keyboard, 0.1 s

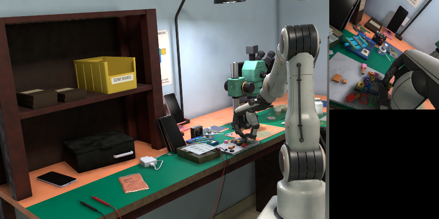R 308 534 1665, -6 100 6, -55 -9 83, 0, tips 25 51 155, 26 82 157, 9 63 97, -14 58 86, -31 57 78. Camera 560, -2 22 97, 100 8 0

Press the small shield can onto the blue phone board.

> a6 r4 w10 l1 middle 0 0 -3 ring 0 0 3 little 0 0 2
